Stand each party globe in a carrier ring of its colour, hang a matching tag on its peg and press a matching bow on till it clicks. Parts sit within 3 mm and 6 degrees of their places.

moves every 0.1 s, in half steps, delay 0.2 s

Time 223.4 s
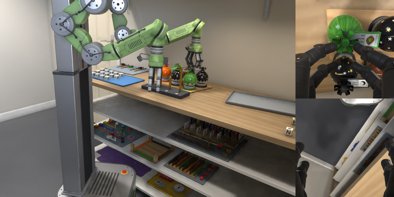C519 R513577529500600500511500599126t518426647i518574647m482574647r482426647e441543530 L579576647500600500437500578025t519520646i518480646m482481646r482520646e506534636

L498496502t500503500i500497500m500496500r500503501
L493486511t500508500i500491500m500491500r500509501
L485474527t500513500i500486500m500486500r500514500
L470474551t500511500i500488500m500488500r500512500
L460482570
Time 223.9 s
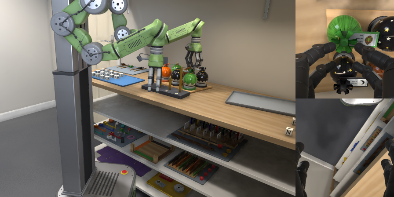C519 R513577529500600500511500599126t518426647i518574647m482574647r482426647e441543530 L579575648500600500437500578032t519524647i518476646m482476647r482523647e506533636

L458490578
L460496570
L470500553
L480500538
L488498519
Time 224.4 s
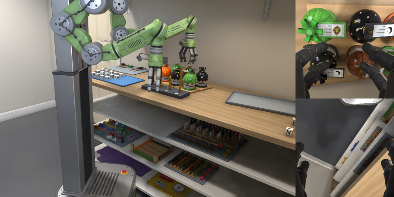C519 R513577529500600500511500599126t518426647i518574647m482574647r482426647e441543530 L571571663500600499437501578054t519535647i518465646m482465647r482535647e500531642

hold
L498498498502500500500
hold
hold
B496503500
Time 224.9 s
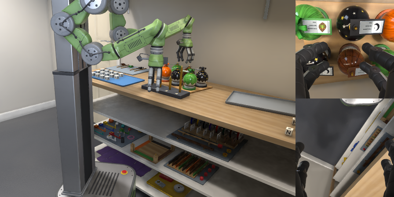C519 R513577529500600500511500599126t518426647i518574647m482574647r482426647e441543530 L568571670500600500437500578054t519535647i518465646m482465647r482535647e499531644

B488508500
B478514500
B469520500
B461526500
B455530500
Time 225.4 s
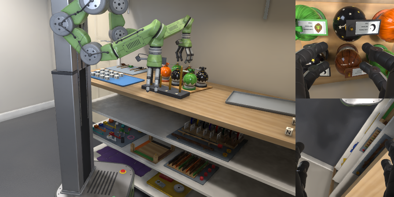C519 R510578531499600500511500599126t518426647i518574647m482574647r482426647e437543533 L565572672499600501437499578054t519535647i518465646m482465647r482535647e495531647

B449534500
B445536500
B442538500
B441539500
B441539500
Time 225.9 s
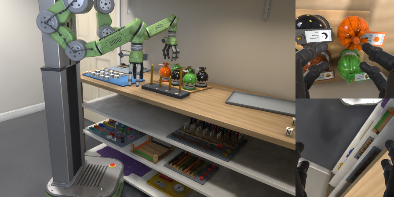C519 R487577551500600500511500599126t518426647i518574647m482574647r482426647e415543551 L542571691500600500437500578054t519535647i518465646m482465647r482535647e473531665

B443538500
B446536500
B451533500
B456529500
B464524500
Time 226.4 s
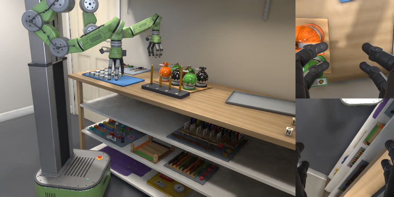C519 R460577574500600500511500599126t518426647i518574647m482574647r482426647e388543574 L514571715500600500437500578054t519535647i518465646m482465647r482535647e446531688

B471519500
B480513500
B489507500
hold
hold
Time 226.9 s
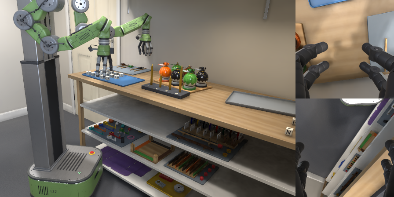C519 R443577588500600500511500599126t518426647i518574647m482574647r482426647e372543588 L498571728500600500437500578054t519535647i518465646m482465647r482535647e430531702

hold
hold
hold
hold
hold
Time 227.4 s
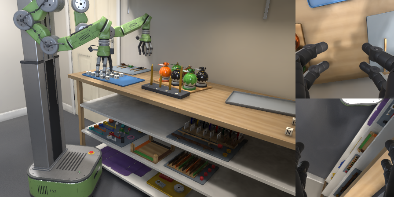C519 R444578587500600500511500599126t518426647i518574647m482574647r482426647e371543588 L499572728500600500437499578054t519535647i518465646m482465647r482535647e429531702

hold
hold
L488504517500506500500
L475510542500514498500
L461516568498520496500
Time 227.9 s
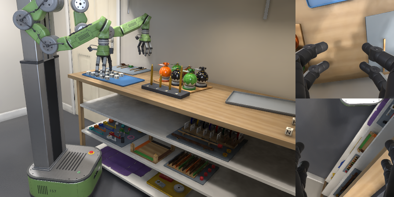C519 R443577588500600500511500599126t518426647i518574647m482574647r482426647e371543589 L498571729500600500437500578054t519535647i518465646m482465647r482535647e429531703

L451522587498526496500
L446526595500530496500
L448528597501532494500
L448526597501530494500
L448526597500530496500
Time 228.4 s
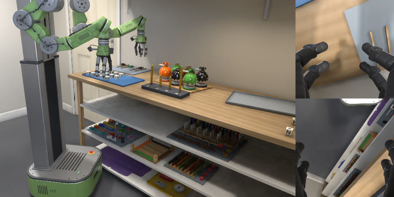C519 R443577588500600500511500599126t518426647i518574647m482574647r482426647e371543588 L489576746503600499453502588054t519535647i518465646m482465647r482535647e423534709

L445526599502530496500
L445526599503532494500
L446524597503532494500
L448524597503530494500
L448524597503530494500
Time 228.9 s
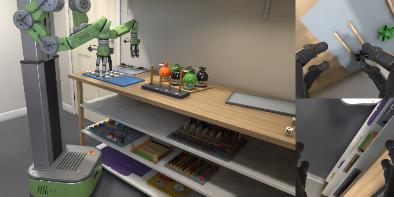C519 R443577588500600500511500599126t518426647i518574647m482574647r482426647e371543588 L476584772507600497480504598054t519535647i518465646m482465647r482535647e418535719

L448526597505530494500
L446526597505530494500
L446524595505530494500
L450522591505528494500
L455524584505526494500
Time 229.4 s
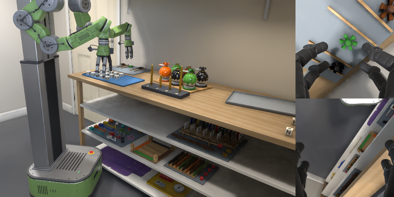C519 R443577588500600500511500599126t518426647i518574647m482574647r482426647e371543589 L462591798511599496507503600054t519535647i518465646m482465647r482535647e416533734

L465522565505520494500
L475516544502514496500
L488508521
hold
L498498496502500500500
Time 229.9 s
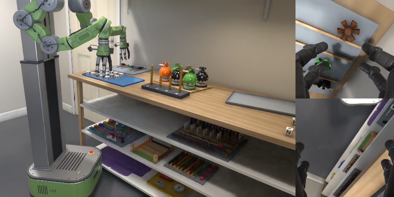C519 R443577588500600500511500599126t518426647i518574647m482574647r482426647e371543589 L452597817514599495528501596054t519535647i518465646m482465647r482535647e413526749

hold
hold
L498514500
L498530500
L496542500
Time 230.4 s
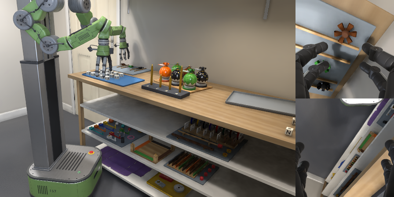C519 R443577588500600500511500599126t518426647i518574647m482574647r482426647e371543589 L452598818514599496529500596054t519535647i518465646m482465647r482535647e413526750

L496544498
L496540498
L498530498t500497500i500503500m500503500r500497500
L498514498t500491500i500508500m500508500r500492500
L498502498t500488500i500512500m500512500r500488500
